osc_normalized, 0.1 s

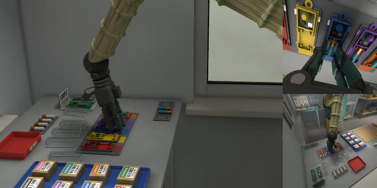R 771 -364 35, -23 -4 -97, 18 -98 0, 23. Base. Camera 188 883 655, 34 -87 -35, -94 -35 -4

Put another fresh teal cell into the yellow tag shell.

[0.000, -0.004, 0.052, 0.000, 0.000, 0.000, 0.58, 0.000, 0.000, 0.000]
